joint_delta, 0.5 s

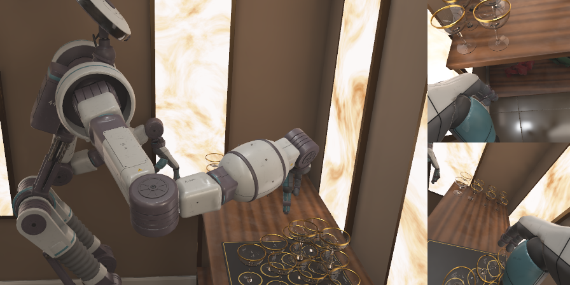R joints 42 76 -12 105 101 -70 -40, 612 -471 1003, 0 0 -100, 57 82 0, 103, tips 22 -4 153, 30 120 155, 6 119 155. L joints 5 14 4 136 24 -104 23, 365 210 747, -42 -26 -87, -89 -8 46, 119, tips 21 14 152, 30 -130 154, 6 -130 154. Torso joints 467. Base. Camera -86 -1654 1732, 32 87 -38, 94 -33 4

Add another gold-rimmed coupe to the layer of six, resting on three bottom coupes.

R603387415568431431525499t500500500i500500500m500500500 L500500501500501500500500i500500500m500500500
